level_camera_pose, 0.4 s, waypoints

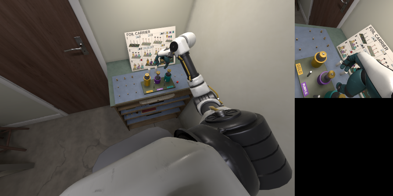R 98 477 547, -1 100 0, -78 0 63, 38, tips 14 20 124, 24 73 125, 6 74 125, -10 40 62, -21 39 57. Base. Camera 672, 0 86 52, 100 0 0
R525619387499600500422500563038t500500500i500500500m500500500r500500500l500500500 B500500500

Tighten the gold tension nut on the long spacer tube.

R520631386500600499421501561038t501500500r500499502l500500502
